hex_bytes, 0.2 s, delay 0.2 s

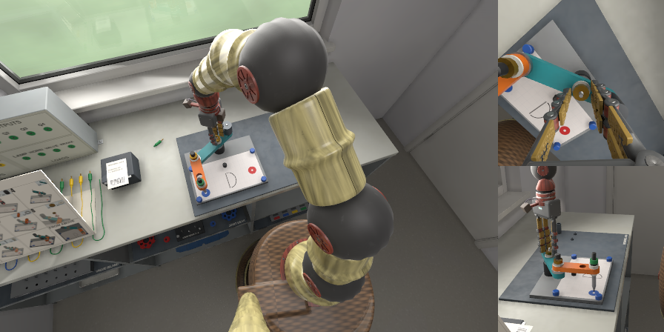R -127 752 496, 0 100 -1, 25 0 97, 36. Camera 875, 0 90 44, 100 0 0

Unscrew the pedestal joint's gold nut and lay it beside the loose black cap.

7FC7FC7FE7FA802883DAB
